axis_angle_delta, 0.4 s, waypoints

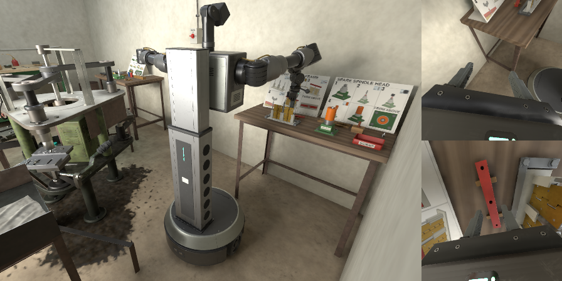R 622 -314 868, 0 0 -100, -99 -12 0, 42. L 474 309 1003, 47 -61 -63, -88 -31 -36, 79. Base. Camera -900 -677 1330, 74 51 -44, 57 -82 0

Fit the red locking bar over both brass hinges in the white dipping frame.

right position: 0.1 -0.7 0.0; rotation: -0.54 -0.34 -0.77 0.1
left position: 0.0 0.0 0.0
base: 0.0 0.0 0.0
